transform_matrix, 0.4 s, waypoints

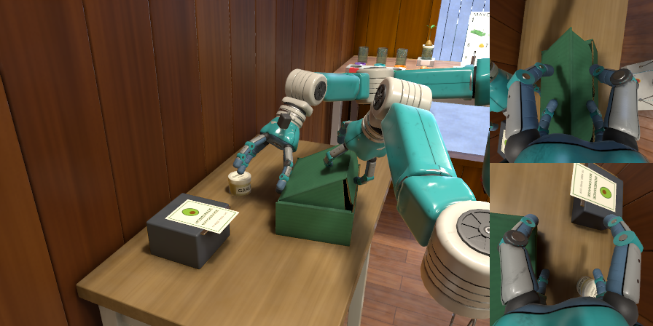R 618 -19 98, 41 53 -74, 69 -71 -14, 118, tips 0 -66 123, 65 0 124, 0 65 124, -65 0 123. L 439 -45 135, 25 -62 -74, -90 -44 6, 72, tips 0 43 123, 42 0 123, 0 -43 123, -46 0 124. Base. Camera 537 741 486, 13 -90 -42, -99 -14 -2
right matrix: 0.603 0.687 0.405 0.618 0.454 -0.714 0.533 -0.019 0.655 -0.138 -0.743 0.098; gripper: 0.118; thumb: 0.000 -0.066 0.123; index: 0.065 0.000 0.124; middle: 0.000 0.065 0.124; ring: -0.065 0.000 0.123
left matrix: 0.363 -0.897 0.251 0.439 -0.648 -0.437 -0.624 -0.045 0.669 0.063 -0.740 0.135; gripper: 0.072; thumb: 0.000 0.043 0.123; index: 0.042 0.000 0.123; middle: 0.000 -0.043 0.123; ring: -0.046 0.000 0.124
base: 0.000 0.000 0.000

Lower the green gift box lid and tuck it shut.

right matrix: 0.605 0.686 0.405 0.618 0.453 -0.714 0.533 -0.019 0.655 -0.139 -0.743 0.097; index: 0.066 0.000 0.123; middle: 0.000 0.066 0.124; ring: -0.066 0.000 0.123
left matrix: 0.358 -0.898 0.256 0.436 -0.646 -0.436 -0.627 -0.044 0.674 0.059 -0.736 0.121; gripper: 0.073; middle: 0.000 -0.042 0.123; ring: -0.042 0.000 0.123
